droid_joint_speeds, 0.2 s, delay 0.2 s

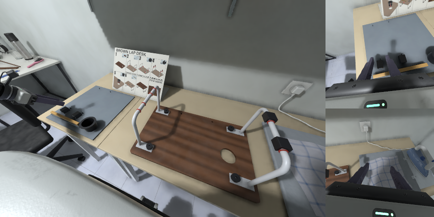R joints 129 89 -105 121 -109 85 51, 473 -466 279, 61 -23 -76, -35 -94 0, 80. L joints 111 100 -119 50 -51 62 -67, 359 770 85, 62 -7 -78, -11 -99 0, 45. Torso joints 269. Base. Head 22 45. Camera 145 31 502, 66 27 -70, 38 -93 0

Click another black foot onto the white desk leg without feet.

[0.00, 0.00, 0.00, 0.01, 0.00, 0.01, 0.00, 0.37, 0.00, 0.00, 0.00, 0.00, 0.01, 0.00, -0.01, 0.65, 0.000, 0.000, 0.000, 0.00, 0.00, 0.00]
